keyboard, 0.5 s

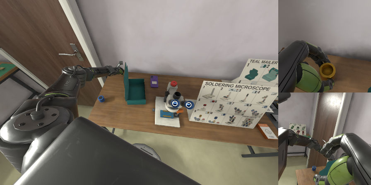R 250 114 60, -71 71 -4, -58 -54 61, 46, tips 15 16 124, 24 77 126, 7 77 125, -10 40 66, -21 39 59. L -148 619 694, 52 83 22, 38 0 -93, 29, tips 15 -23 124, 24 -67 125, 6 -67 126, -10 -40 61, -21 -40 55. Base. Head 26 53. Camera 662, 0 80 60, 100 0 0

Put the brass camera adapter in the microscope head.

L> a1 r90 s1 x15 ring 0 -1 -3 little -1 -1 -3
